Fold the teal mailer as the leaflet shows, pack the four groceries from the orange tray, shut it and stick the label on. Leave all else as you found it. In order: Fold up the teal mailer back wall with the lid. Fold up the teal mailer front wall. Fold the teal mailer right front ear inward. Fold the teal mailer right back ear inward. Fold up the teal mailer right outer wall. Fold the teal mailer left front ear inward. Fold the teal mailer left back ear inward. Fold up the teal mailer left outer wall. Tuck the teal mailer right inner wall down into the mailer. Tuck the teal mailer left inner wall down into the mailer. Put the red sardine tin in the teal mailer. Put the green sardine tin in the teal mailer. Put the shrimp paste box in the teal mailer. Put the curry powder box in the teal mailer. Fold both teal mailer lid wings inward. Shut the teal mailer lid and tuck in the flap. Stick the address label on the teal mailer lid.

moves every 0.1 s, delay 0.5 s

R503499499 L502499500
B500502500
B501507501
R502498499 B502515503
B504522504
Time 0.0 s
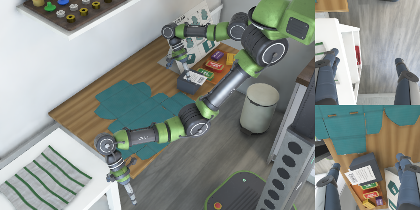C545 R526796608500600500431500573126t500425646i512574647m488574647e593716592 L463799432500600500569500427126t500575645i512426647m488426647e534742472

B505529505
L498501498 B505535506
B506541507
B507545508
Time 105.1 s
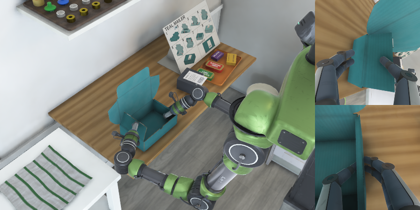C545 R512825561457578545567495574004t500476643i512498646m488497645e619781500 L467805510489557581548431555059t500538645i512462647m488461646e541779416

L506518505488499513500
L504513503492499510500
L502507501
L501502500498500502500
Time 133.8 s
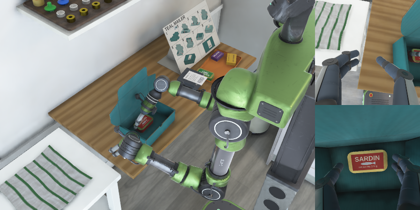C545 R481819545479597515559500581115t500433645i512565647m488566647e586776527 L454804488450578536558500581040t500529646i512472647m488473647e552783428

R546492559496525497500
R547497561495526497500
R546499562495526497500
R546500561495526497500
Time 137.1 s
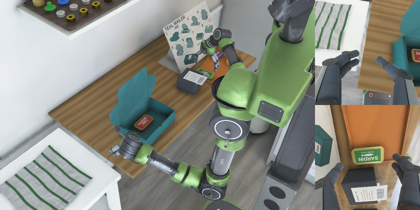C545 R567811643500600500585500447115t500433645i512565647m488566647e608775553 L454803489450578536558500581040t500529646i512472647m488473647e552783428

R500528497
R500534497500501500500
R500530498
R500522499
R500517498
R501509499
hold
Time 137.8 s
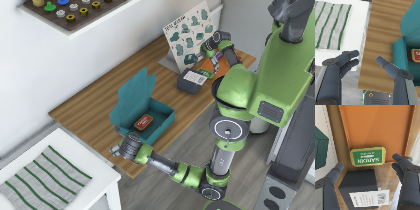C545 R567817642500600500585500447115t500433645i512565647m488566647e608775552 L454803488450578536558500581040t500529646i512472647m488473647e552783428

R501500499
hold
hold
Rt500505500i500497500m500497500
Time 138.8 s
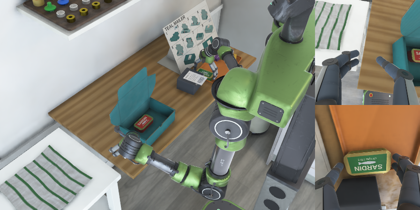C545 R567825642500600500584500446114t500434645i512565647m488565647e608776550 L454803488450578536558500581040t500529646i512472647m488473647e552783428

Rt500518502i500488502m500488502
Rt500518500i500486501m500486501
Ri500485501m500485501
hold
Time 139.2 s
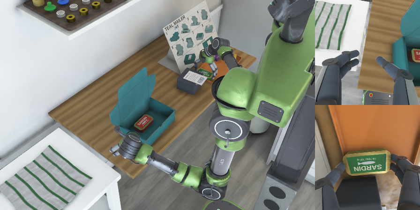C545 R567825642500600500584500446102t500439645i512559647m488559647e608776550 L454803489450578536558500581040t500529646i512472647m488473647e552783428

R500497499t500516501
R500495499
R500488499
R500479499
R501467499
R498456497500498501500
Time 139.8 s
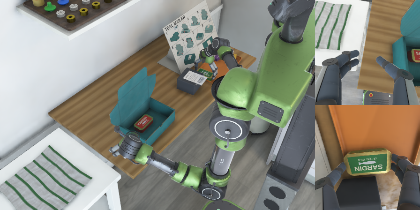C545 R567825642500600500584500446100t500442645i512559647m488560647e608776550 L454803489450578536558500581040t500529646i512472647m488473647e552783428

R488450486501492502500
R474450472501485502500
R462462457500479501500
R456477446499476500500
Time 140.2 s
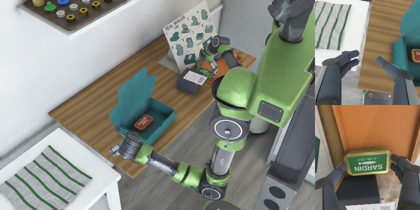C545 R567821642500600500584500446100t500442645i512559647m488559647e608776551 L454803489450578536558500581040t500529646i512472647m488473647e552783428

R453489440498475499500
R453496438498475499500
R453498437498474499500
R454499436499474499500
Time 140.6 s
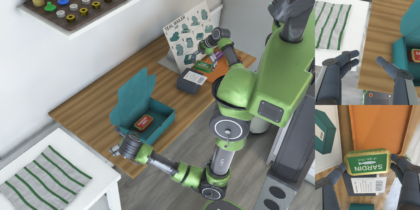C545 R562806637498600501589502455100t500442645i512559647m488559647e607776551 L455803489450578536558500581040t500529646i512472647m488473647e552783428

R454498436499474499500
R455498435499475500500
R456498435499474500500
R457498435500474501500
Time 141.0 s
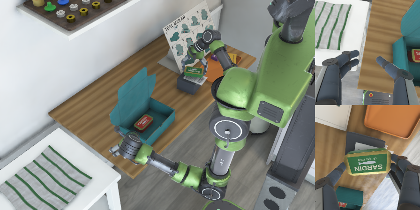C545 R546802617500600499599500483100t500442645i512559647m488559647e604777545 L454804488450578536558500581040t500529646i512472647m488473647e552783428

R457497435500474501500
R458497434500474501500
R458497434499474501500
R459497434499474501500
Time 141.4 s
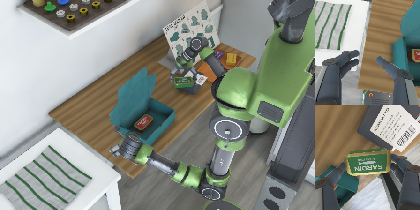C545 R530802595501600499599499513100t500442645i512559647m488559647e600778539 L454803488450578536558500581040t500529646i512472647m488473647e552783428

R459498434500474501500
R459499434500474501500
R460504434500474501500
R464512438499476501500
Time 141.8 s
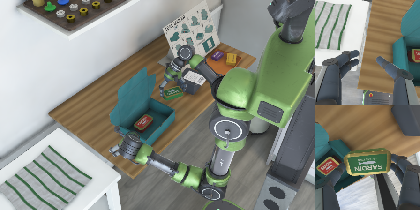C545 R515801573501600500590499543100t500442645i512559647m488559647e596778535 L454804488450578536558500581040t500529646i512472647m488473647e552783428

R476524456499483501500
R488536477
R498544493
R501546499
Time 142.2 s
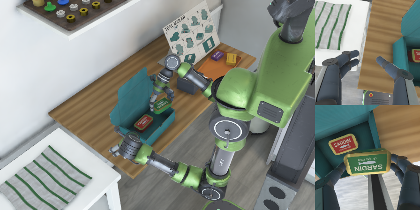C545 R501801551501600500573499569100t500442645i512559647m488559647e588777531 L454804488450578536558500581040t500529646i512472647m488473647e552783428

R502538501
R502528501
R502518500
R501511500
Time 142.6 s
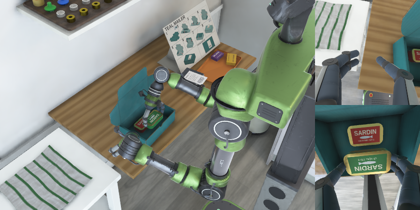C545 R492810537501600500559500581100t500442645i512559647m488559647e583775528 L454804488450578536558500581040t500529646i512472647m488473647e552783428

R501506500
R501502500
hold
hold
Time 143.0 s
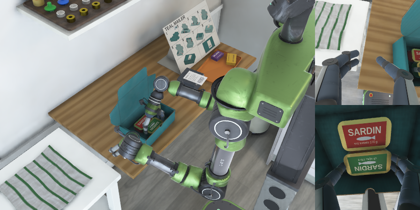C545 R493823537500600500559500581100t500442645i512559647m488559647e585776527 L454804488450578536558500581040t500529646i512472647m488473647e552783428

hold
hold
R502499500
hold
hold
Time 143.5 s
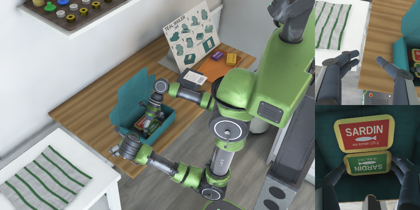C545 R493826537500600500559500581100t500442645i512559647m488559647e586776527 L454804488450578536558500581040t500529646i512472647m488473647e552783428

R502500501t500509501i500493501m500493501
Rt500501500i500500501m500500501
Rt500499500i500502500m500502500
Rt500498500i500503500m500503500
Rt500497500i500504500m500504500
R501499500t500494500i500504500m500504500
Ri500501500m500501500
Rt500497501
R501498499t500500501i500499500
R501496500
R501488500t500501500
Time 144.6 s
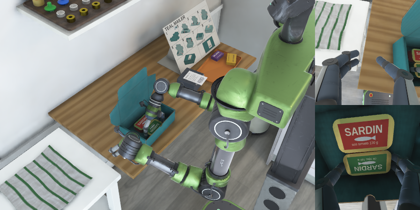C545 R493826537500600500559500581106t500439645i512562647m488562647e586776527 L454804488450578536558500581040t500529646i512472647m488473647e552783428

R501478500
R501470500
R501469500
R501467500
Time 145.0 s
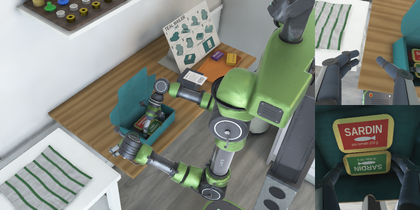C545 R493826537500600500559500581112t500434646i512563647m488564647e586776527 L454804488450578536558500581040t500529646i512472647m488473647e552783428

R501463500
R506463510504496502500
R514468530512488504500
R522476547520481506500
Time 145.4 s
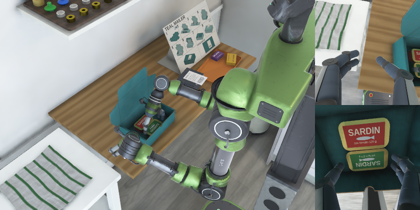C545 R493820537500600500559500581111t500435646i512563647m488563647e585776527 L454804488450578536558500581040t500529646i512472647m488473647e552783428

R527482557524477506500
R529486558525476506500
R530488559525476505500
R530490559525476504500
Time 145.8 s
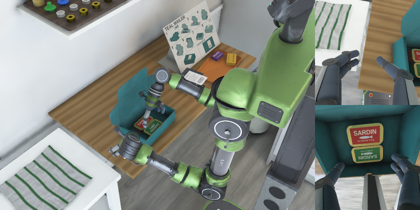C545 R493808538499600501558500582111t500435646i512563647m488563647e584775528 L454804488450578536558500581040t500529646i512472647m488473647e552783428

R531492558525476503500
R531494558525475502500
R532496558525475500500
R533497558525474498500
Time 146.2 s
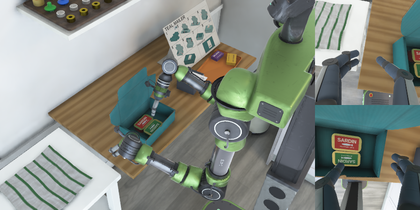C545 R500801556489596524537482591111t500435646i512563647m488563647e588777529 L454804488450578536558500581040t500529646i512472647m488473647e552783428

R534496558524473496500
R535495557523473494500
R536493557521473492500
R537492556519472490500
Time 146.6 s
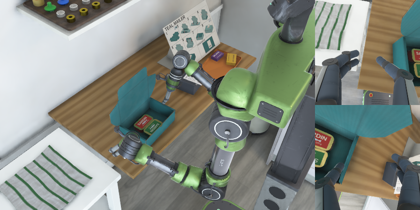C545 R510798576474585545513457589111t500435646i512563647m488563647e596779530 L454804488450578536558500581040t500529646i512472647m488473647e552783428

R538492556518472487500
R539494556516472485500
R541497555514472484500
R541500554512471483500
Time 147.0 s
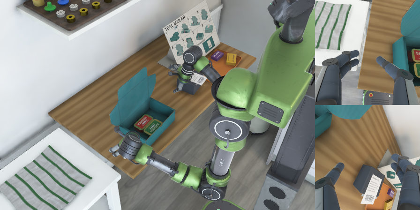C545 R521796597460572557485434573111t500435646i512563647m488563647e602780530 L454804488450578536558500581040t500529646i512472647m488473647e552783428

R542505554511471482500
R542509553511472481500
R543513552510472481500
R543514551510472480500
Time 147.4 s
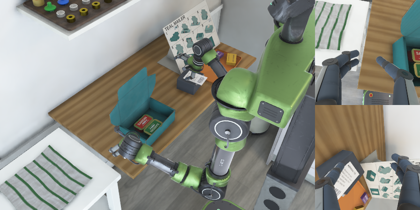C545 R533794616450566556455425548111t500435646i512563647m488563647e604780534 L454804488450578536558500581040t500529646i512472647m488473647e552783428

R543515550509472480500
R543516549509472480500
R542516549509471480500
R542515548509471480500
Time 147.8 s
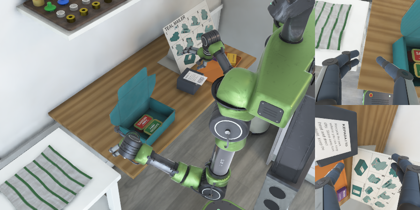C545 R547795635446569547429432518111t500435646i512563647m488563647e604778543 L454803488450578536558500581040t500529646i512472647m488473647e552783428

R542514548508472480500
R542514547508472480500
R542514547508472479500
R541514546508472479500
